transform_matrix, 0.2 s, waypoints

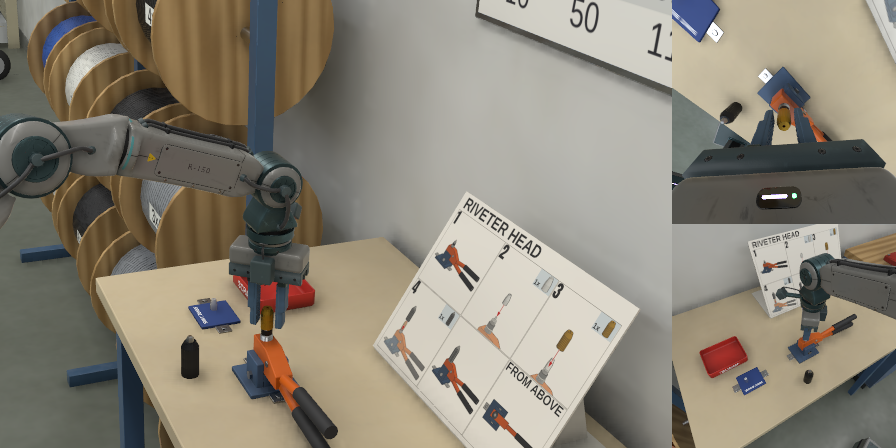R 698 -82 962, 0 0 -100, 55 -83 0, 28. Camera -161 -1103 1703, 64 66 -40, 73 -68 6
matrix: 0.833 0.553 0.001 0.698 0.553 -0.833 0.005 -0.082 0.004 -0.003 -1.000 0.962; gripper: 0.028

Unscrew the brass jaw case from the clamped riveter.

matrix: 0.834 0.552 0.001 0.698 0.552 -0.834 -0.004 -0.082 -0.001 0.004 -1.000 0.961; gripper: 0.000
